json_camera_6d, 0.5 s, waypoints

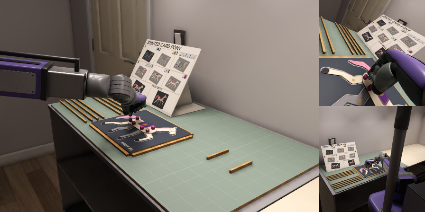R -106 32 1121, -1 78 63, 27 -60 75, 0, tips 21 45 80, 18 48 119, 6 36 88, -9 31 78, -20 32 71. Base. Camera 452, 0 -94 -33
{"arm": {"position": [-0.106, 0.032, 1.121], "rotation": [-0.964, -0.174, 0.201, 0.266, -0.602, 0.753], "gripper": 0.000, "thumb": [0.021, 0.045, 0.080], "index": [0.018, 0.048, 0.119], "middle": [0.006, 0.036, 0.088], "ring": [-0.009, 0.031, 0.078], "little": [-0.020, 0.032, 0.071]}, "base": [0.000, 0.000, 0.000]}

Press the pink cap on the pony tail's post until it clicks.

{"arm": {"position": [-0.082, 0.036, 1.139], "rotation": [-0.964, -0.173, 0.202, 0.266, -0.604, 0.752], "gripper": 0.000, "thumb": [0.021, 0.045, 0.080], "index": [0.018, 0.050, 0.119], "middle": [0.006, 0.036, 0.087], "ring": [-0.009, 0.031, 0.078], "little": [-0.019, 0.032, 0.071]}, "base": [0.000, 0.000, 0.000]}
